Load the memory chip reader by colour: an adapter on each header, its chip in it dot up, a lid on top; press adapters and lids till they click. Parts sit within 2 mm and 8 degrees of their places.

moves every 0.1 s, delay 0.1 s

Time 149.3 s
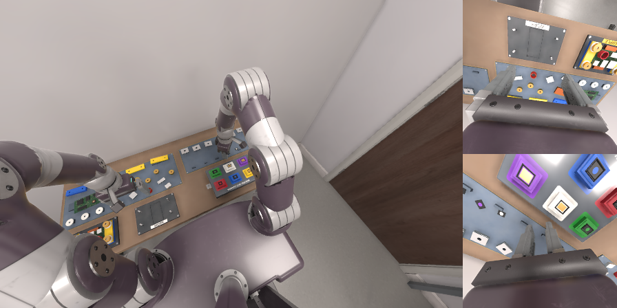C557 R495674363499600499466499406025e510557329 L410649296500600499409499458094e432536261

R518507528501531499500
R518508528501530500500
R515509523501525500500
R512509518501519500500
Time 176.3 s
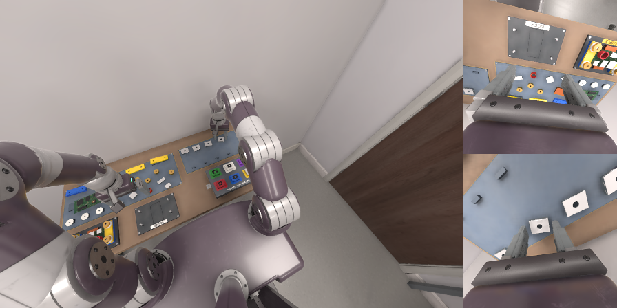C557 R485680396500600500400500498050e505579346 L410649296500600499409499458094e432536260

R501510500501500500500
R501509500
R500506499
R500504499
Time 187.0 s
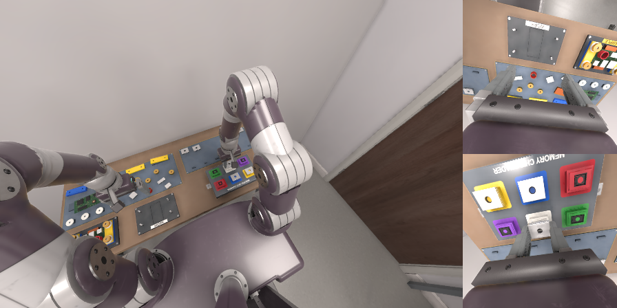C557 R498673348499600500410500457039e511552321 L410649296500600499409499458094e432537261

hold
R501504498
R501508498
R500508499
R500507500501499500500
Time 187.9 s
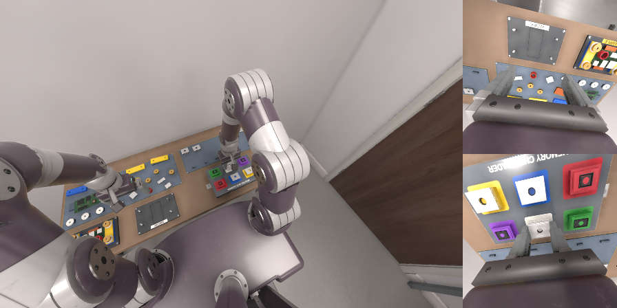C557 R498677348499600501410500456039e510555324 L410649297500600499409499458094e432537261

hold
hold
R501505499
R501499499
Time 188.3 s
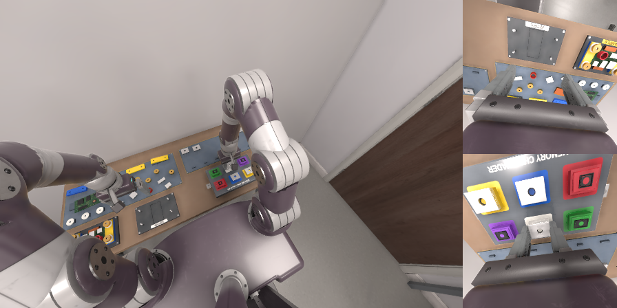C557 R498677349499600501410500456039e510555325 L410649297500600500409499458094e432537262

R501498499
hold
hold
hold
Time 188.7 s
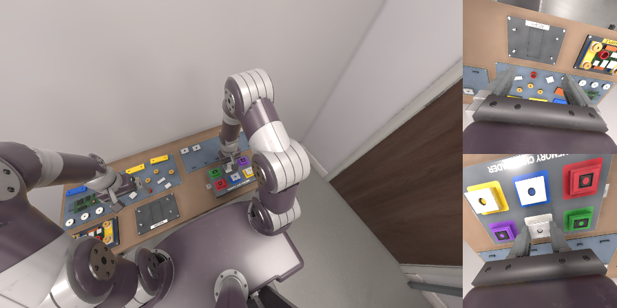C557 R498677348499600500410500456039e510555323 L410649296500600499409499458094e432537260

R501498499500500500511
hold
hold
hold
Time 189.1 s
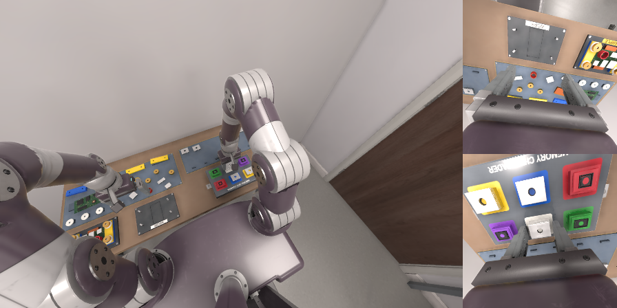C557 R498677347499600500410500456050e510555323 L410649296500600499409499458094e432537260

R500499499
hold
hold
R499494500
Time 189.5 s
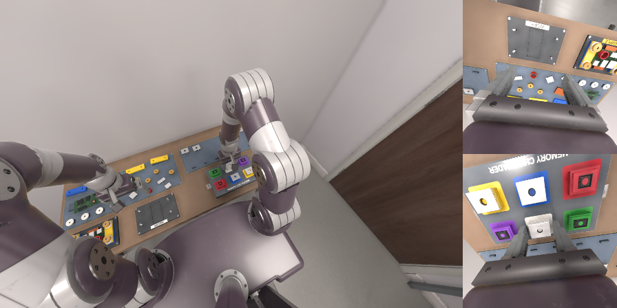C557 R498676347499600501410500456050e510554323 L410649296500600499409499458094e432537261

R496488503
R487486508
R478488515
R470493521
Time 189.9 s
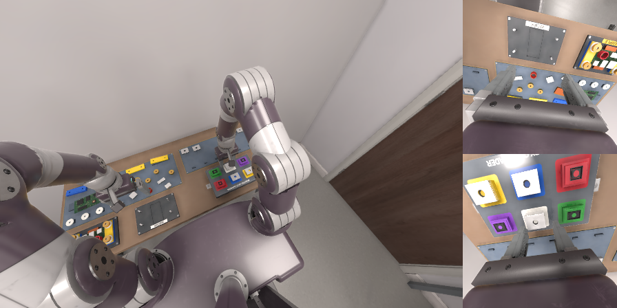C557 R494672351499600501410500456050e510553322 L410649297500600499409499458094e432537261

R465498524500499500500
R462501526
R462503526
R462505526
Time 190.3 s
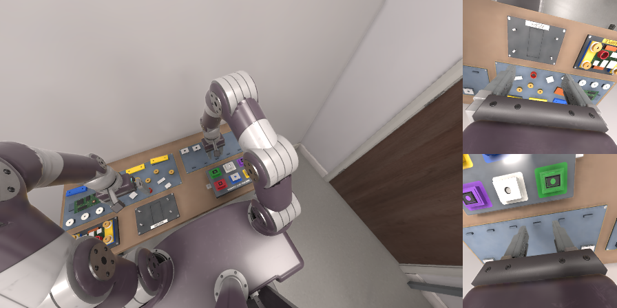C557 R478671362500600500410500455050e502557325 L410649296500600499409499458094e433537261

R463507526501499501500
R463510526
R464511525500499501500
R469511522
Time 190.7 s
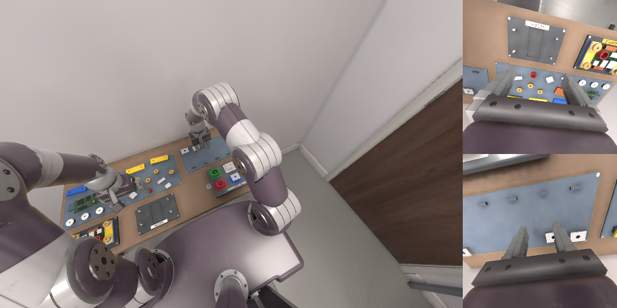C557 R461675373500600500411500455050e493568332 L410649296500600499409499458094e433537260

R476511517501499501500
R484509511
R492507506
R497504502
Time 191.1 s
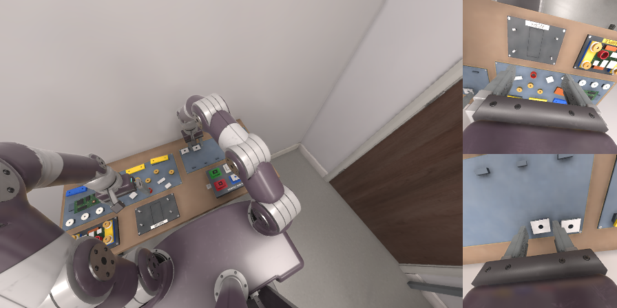C557 R452679379500600500411500454050e487579336 L410649296500600499409499458094e433537260

hold
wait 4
R501499500
hold
hold
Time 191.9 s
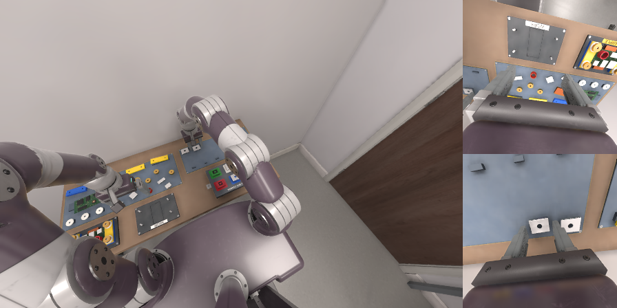C557 R451680380499600501411500454050e486581336 L410649296500600499409499458094e433537260

R502505500
R502510499
R501510499
R500507499
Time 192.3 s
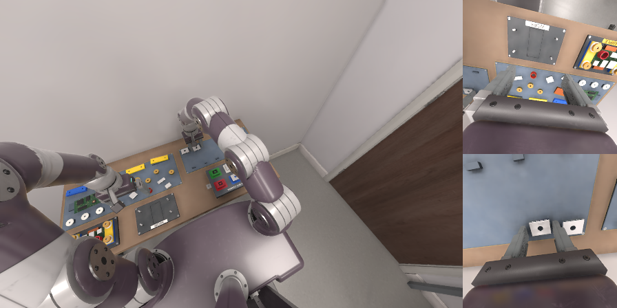C557 R452683380499600500411500454050e486582337 L410649296500600499409499458094e433537260

R500504499
R501502500
hold
R501499499
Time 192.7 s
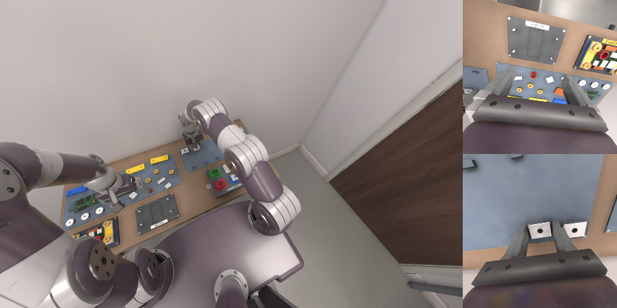C557 R452685380499600501411500454050e486584337 L410649296500600499409499458094e433537260

R500499499500500500478
hold
R501499499
hold
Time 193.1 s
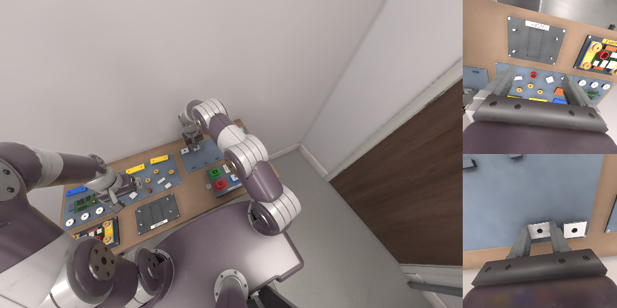C557 R451685380500600500411500454039e486584337 L410649296500600499409499458094e433537260

hold
hold
R504494495
R508490490
R513488481
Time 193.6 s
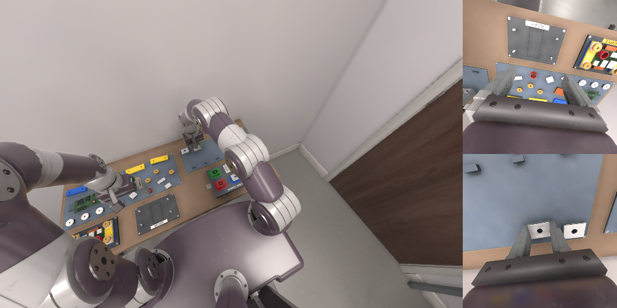C557 R453684379499600501411500454039e486583337 L410649296500600499409499458094e433537260

R518487472500501500500
R523486464
R527487458499501499500
R529488455
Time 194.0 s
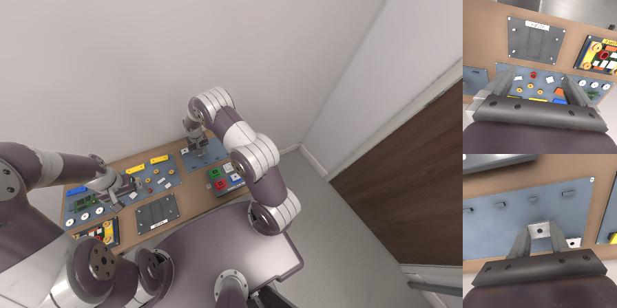C557 R461678366499600502411500454039e490570331 L410649296500600499409499458094e433537260

R529489455
R529490455499501499500
R530491454
R530492455499501500500
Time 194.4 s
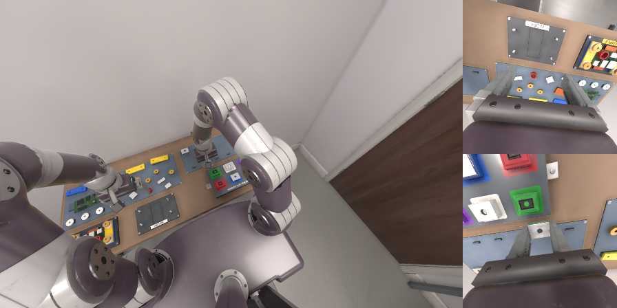C557 R473674346500600501410500456039e496558320 L410649296500600499409499458094e433537261

R529493456
R525496461
R520498468
R514501478
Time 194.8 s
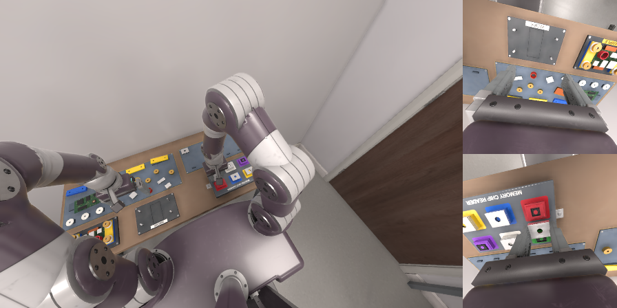C557 R485672329499600501410500456039e503550310 L410649297500600499409499458094e432537261

R509503487
R504502494
hold
R501500499
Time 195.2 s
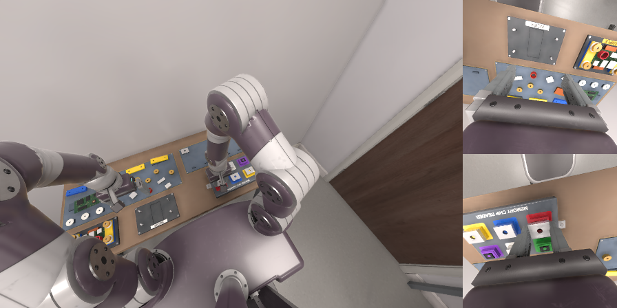C557 R488673324500600500410500456039e504549308 L410649297500600499409499458094e432537261

hold
hold
R500504500500501500500
R500508500
R500508500
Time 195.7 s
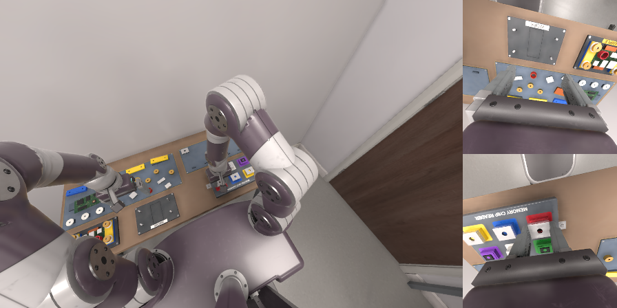C557 R488674324500600500410500457039e503550309 L410649297500600499409499458094e432537261

R500507499
R500507499
R501507499
R501510500
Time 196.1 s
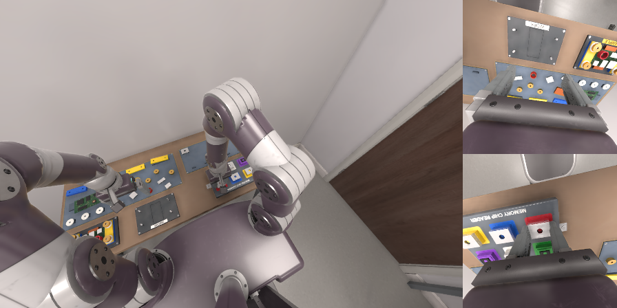C557 R488677324500600501410500457039e501552311 L410649297500600499409499458094e432537261

R501513500
hold
hold
R501505499
R501499499
